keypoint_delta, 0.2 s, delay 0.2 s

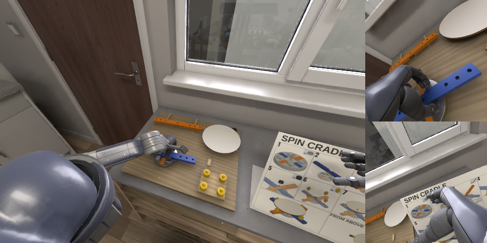R 376 307 173, -57 60 56, 77 14 63, 96, tips 15 -12 123, 21 106 124, 4 106 125, -13 107 122, -28 104 102. L -58 582 406, 0 100 0, -24 0 -97, 44, tips 15 -17 124, 23 -76 126, 6 -76 125, -10 -41 65, -21 -39 59. Base. Head 29 43. Camera 645, 0 68 73, 100 0 0

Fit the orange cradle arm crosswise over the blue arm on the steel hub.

R500500500500500500500500500 L508479529501500500501500500t500500500i500500500m500500500r500500500l500500500 B500500500
